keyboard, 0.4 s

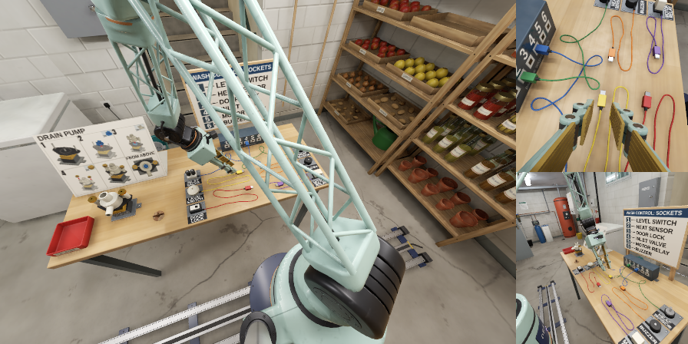R -136 670 521, 46 87 17, 35 0 -94, 33. Camera 744, 0 81 59, 100 0 0

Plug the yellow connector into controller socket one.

> d7 f14 w2
